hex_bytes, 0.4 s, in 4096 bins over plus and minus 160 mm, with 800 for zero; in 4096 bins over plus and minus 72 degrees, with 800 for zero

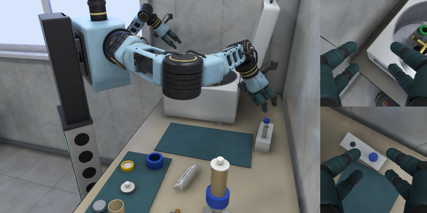R 350 410 798, 51 86 8, 15 0 -99, 34, tips 18 -25 131, 19 25 131, -19 26 131, -19 -25 131. L 61 312 1353, 63 74 21, 32 0 -95, 45, tips 19 31 131, 19 -31 132, -19 -31 131, -19 31 131. Base. Camera 602, -2 45 89, 100 5 0

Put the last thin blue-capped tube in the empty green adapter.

82B7FE8BB8007FC801B25800800800800800800800800800800800800800800800800800800992800800800800800800800800800800800800800800800
